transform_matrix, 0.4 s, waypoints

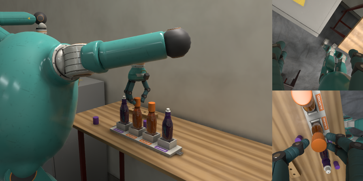R 358 -229 173, -4 -2 -100, -97 24 4, 34, tips 0 -26 145, 12 25 147, -12 25 146. L 258 429 295, -1 0 -100, 49 -87 -1, 126, tips 0 75 145, 12 -74 147, -12 -74 147. Base. Camera -402 -961 501, 69 67 -26, 70 -72 0
right matrix: -0.235 -0.971 -0.042 0.358 -0.972 0.236 -0.023 -0.229 0.032 0.036 -0.999 0.173; gripper: 0.034; thumb: 0.000 -0.026 0.145; index: 0.012 0.025 0.147; middle: -0.012 0.025 0.146
left matrix: 0.869 0.494 -0.010 0.258 0.494 -0.869 0.000 0.429 -0.008 -0.005 -1.000 0.295; gripper: 0.126; thumb: 0.000 0.075 0.145; index: 0.012 -0.074 0.147; middle: -0.012 -0.074 0.147
base: 0.000 0.000 0.000

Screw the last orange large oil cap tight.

right matrix: 0.630 -0.777 -0.007 0.357 -0.776 -0.629 -0.047 -0.227 0.032 0.036 -0.999 0.173; gripper: 0.030; thumb: 0.000 -0.023 0.145; index: 0.012 0.021 0.147; middle: -0.012 0.022 0.146
left matrix: 0.869 0.494 -0.009 0.258 0.494 -0.869 0.001 0.429 -0.007 -0.005 -1.000 0.296
